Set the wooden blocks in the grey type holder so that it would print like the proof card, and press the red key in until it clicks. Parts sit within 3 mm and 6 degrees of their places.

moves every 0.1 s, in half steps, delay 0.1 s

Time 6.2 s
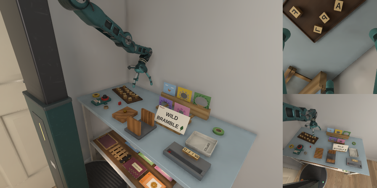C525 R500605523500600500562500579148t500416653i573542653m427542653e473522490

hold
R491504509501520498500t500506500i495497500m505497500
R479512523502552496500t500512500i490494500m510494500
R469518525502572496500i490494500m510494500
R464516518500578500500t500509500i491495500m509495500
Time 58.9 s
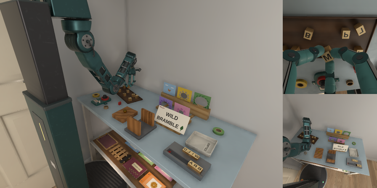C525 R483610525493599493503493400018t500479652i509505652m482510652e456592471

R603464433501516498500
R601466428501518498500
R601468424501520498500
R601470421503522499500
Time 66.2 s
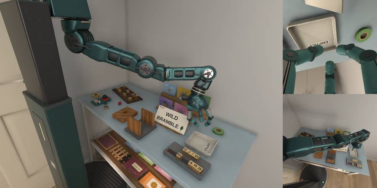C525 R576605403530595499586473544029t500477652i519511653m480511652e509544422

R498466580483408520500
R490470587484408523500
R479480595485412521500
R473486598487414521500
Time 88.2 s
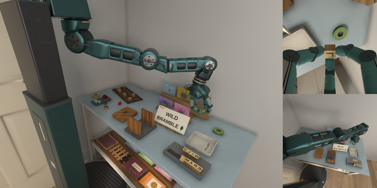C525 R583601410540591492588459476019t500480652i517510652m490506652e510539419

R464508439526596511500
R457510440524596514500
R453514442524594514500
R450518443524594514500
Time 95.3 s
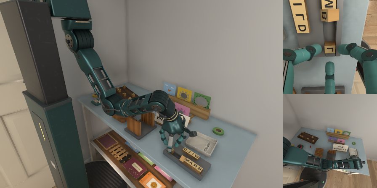C525 R535622374500600500402500478036t500473653i523513653m478513652e468589405

R533486465
R540496457
R537502458
R531504466
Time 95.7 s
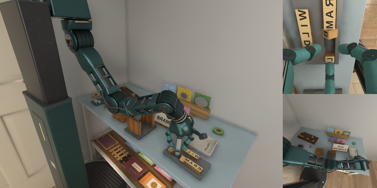C525 R543621366500600500403500477036t500473653i523513653m477513652e475582399

R519504480
hold
hold
hold
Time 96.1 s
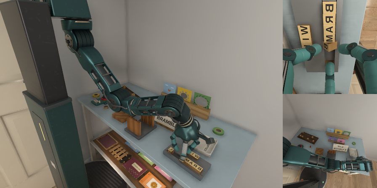C525 R545621363500600500403500477036t500473653i523513653m477513652e477579397

R500512500
R500522500
R499526502
R499522502
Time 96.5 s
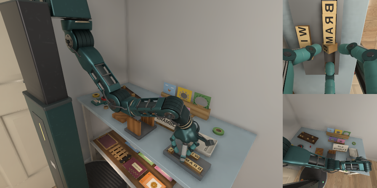C525 R545625363500600500403500477036t500473653i523513653m477513652e476580398

R499518502
R500510500
R500504500
hold
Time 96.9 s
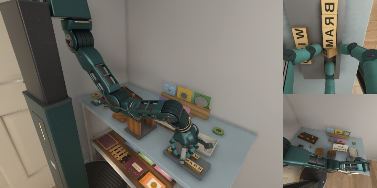C525 R545627363500600500403500477036t500473653i523513652m477513652e476580398

hold
Rt500505500i496497500m504498500
hold
Rt500505500m504497500
Rt500501500i499500500m504497500
R500502500m504497500
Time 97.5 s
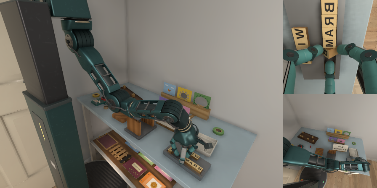C525 R545627363500600500403500477029t500477653i520512653m481511653e476580398

Rm504497500
Rm505497500
Rm505497500
Rm505497500
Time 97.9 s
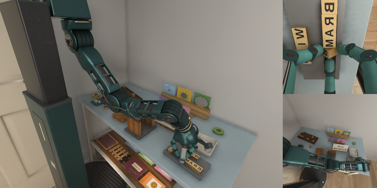C525 R545627363500600500403500477025t500477653i521512653m486508653e476580398

Rm505497500
Rm505497500
Rm505497500
Rm505497500
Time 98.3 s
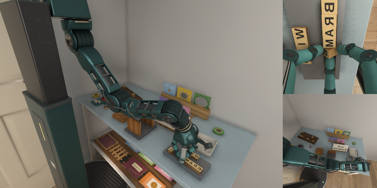C525 R545627363500600500403500477021t500477653i521512653m492505653e476580398

Rt500504498i495497498m504498497
Rt500505498
R497500501
R496500504t500503499
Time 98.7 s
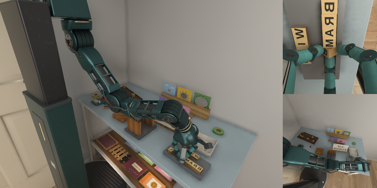C525 R545627363500600500403500477018t500478652i520511652m493504652e476581398

R491500509
R490500511
R489502512
R489502512
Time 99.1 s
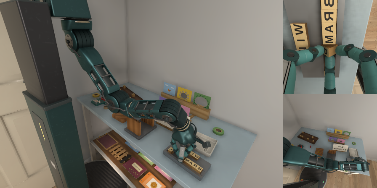C525 R543627365500600500403500477015t500479652i518510652m495503651e474583400

R489500512
R491502509
R495502506t500503499i498498499m500499500
R496502504
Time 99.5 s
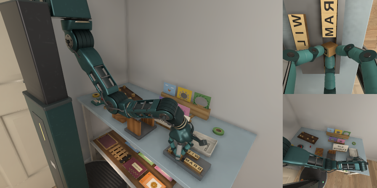C525 R542627367500600500403500477015t500479652i518510652m495503651e472585401

hold
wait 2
R499502502
R498502504
R496502504
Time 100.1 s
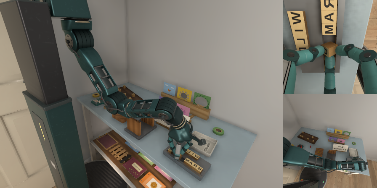C525 R541627368500600500403500477015t500480652i518510652m495503651e472585402

hold
hold
hold
Rt500501500i499499500
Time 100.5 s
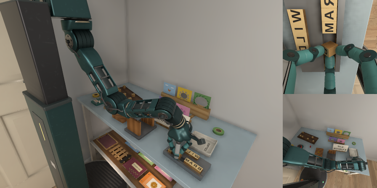C525 R541627368500600500403500477015t500480652i518510652m494503651e472585402

Rt500499500i500500501
Ri501501500m499501500
Rt500498500i502501500m498501500
R499502502t500498500i502501500m497502500
